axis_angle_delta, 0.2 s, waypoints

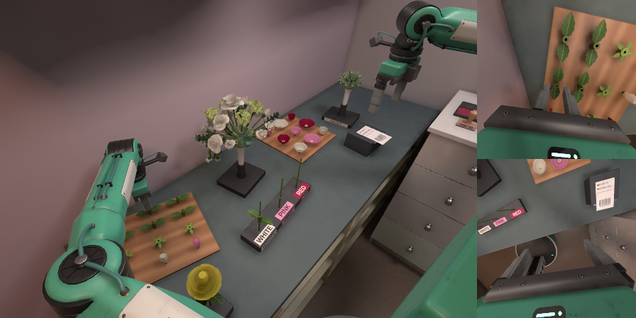R 450 -363 336, 0 0 -100, 0 -100 0, 110. L 774 295 70, 1 -1 -100, -99 15 -1, 27. Base. Camera 177 345 687, 62 -43 -65, -59 -80 -3

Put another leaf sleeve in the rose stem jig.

right position: 0.0 -0.1 -0.1; rotation: -0.44 -0.90 0.00 0.1
left position: 0.0 0.0 -0.8; rotation: -0.09 -0.27 0.96 0.7
base: 0.0 0.0 0.0
